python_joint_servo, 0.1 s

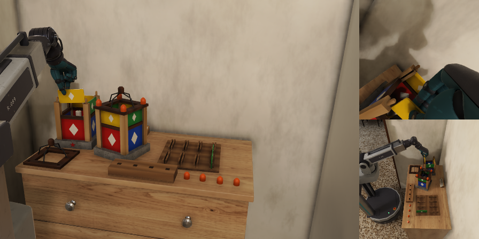R joints 3 109 85 -8 -72 -1, 692 -51 1174, -2 -13 -99, 100 -9 -1, 0, tips 15 41 121, 21 56 121, 6 55 123, -8 28 65, -17 31 57. Torso joints 693. Base. Camera -541 -407 1492, 94 -6 -33, -5 -100 3
arm.servo_j([0.056, 1.898, 0.085, -0.132, -1.259, -0.018])
arm.gripper.move(0.000)
arm.move_thumb(0.015, 0.041, 0.121)
arm.move_index(0.021, 0.056, 0.121)
arm.move_middle(0.006, 0.055, 0.123)
arm.move_ring(-0.008, 0.028, 0.065)
arm.move_little(-0.017, 0.031, 0.057)
torso.move(0.693)
base.move(0.000, 0.000, 0.000)

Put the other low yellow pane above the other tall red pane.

arm.servo_j([0.053, 1.895, 0.087, -0.132, -1.256, -0.018])
arm.move_thumb(0.016, 0.051, 0.117)
arm.move_index(0.021, 0.051, 0.119)
arm.move_middle(0.006, 0.049, 0.121)
